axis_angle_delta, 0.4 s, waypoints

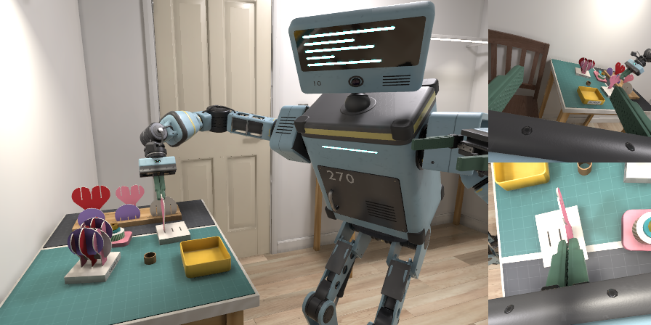R 570 -403 922, 20 50 -84, 93 -38 0, 1. L 410 286 1117, 74 -67 -7, -66 -74 10, 110. Base. Camera 992 419 1205, -67 -71 -20, -72 69 -1

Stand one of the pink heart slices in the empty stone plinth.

right position: 0.0 0.0 -0.8; gripper: 0.0
left position: 0.0 0.0 0.0
base: 0.0 0.0 0.0
